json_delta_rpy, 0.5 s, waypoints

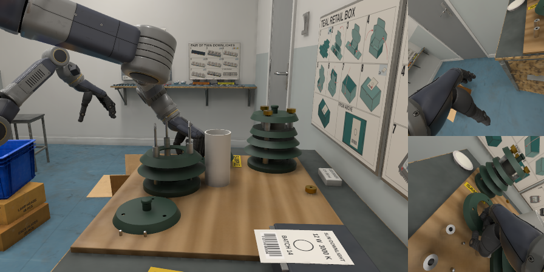R 576 -108 24, -6 -8 -99, 74 -67 1, 4, tips 17 33 105, 18 60 107, 6 44 65, -10 42 58, -22 41 53. L 435 274 118, 0 0 -100, -100 0 0, 96, tips 15 12 123, 21 -106 124, 4 -106 125, -13 -107 122, -28 -104 102. Base. Camera 67 -813 321, 60 76 -25, 79 -62 0

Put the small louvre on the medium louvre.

{"right": {"position": {"x": -14.9, "y": -4.7, "z": 97.3}, "rotation": {"roll": -0.3, "pitch": -0.2, "yaw": -1.5}, "grip": 0.00, "thumb": {"thumb_x": 0.7, "thumb_y": 4.8, "thumb_z": -0.5}, "index": {"index_x": 0.6, "index_y": -5.3, "index_z": -2.3}, "middle": {"middle_x": 0.0, "middle_y": 0.4, "middle_z": 0.6}, "ring": {"ring_x": -0.1, "ring_y": 0.2, "ring_z": -0.1}, "little": {"little_x": 0.5, "little_y": 0.2, "little_z": 0.5}}, "left": {"position": {"x": -0.3, "y": -0.1, "z": 0.2}, "rotation": {"roll": 0.0, "pitch": -0.1, "yaw": 0.0}}, "base": {"forward": 0.1, "left": 0.0, "turn_left": 0.0}}
